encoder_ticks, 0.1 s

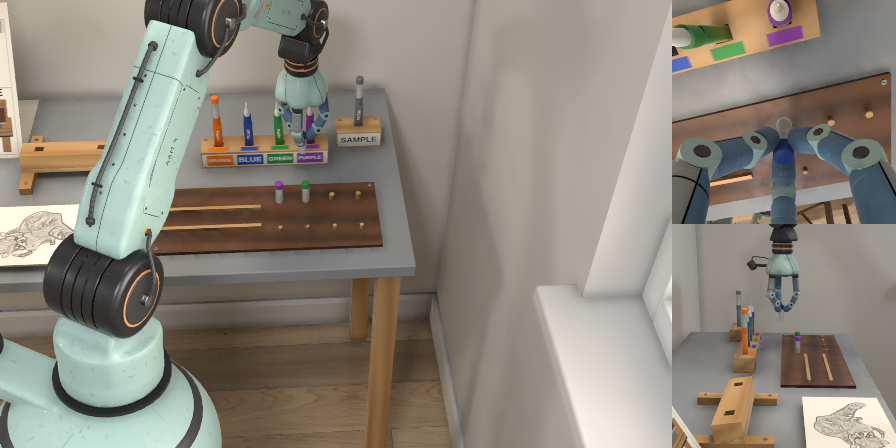R joints 1 31 86 0 54 104, 541 -11 929, 0 0 -100, -27 -96 0, 9, tips 0 -13 146, 11 6 146, -11 6 147. Torso joints 250. Base. Camera -658 -606 2015, 65 29 -70, 41 -91 1
2062,2403,3027,2053,2657,3232,9,0,-13,146,11,6,146,-11,6,147,250,0,0,2048

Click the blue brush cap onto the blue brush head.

2007,2401,2974,2046,2713,3222,0,0,2,138,-8,-5,133,9,-5,133,250,0,0,2048
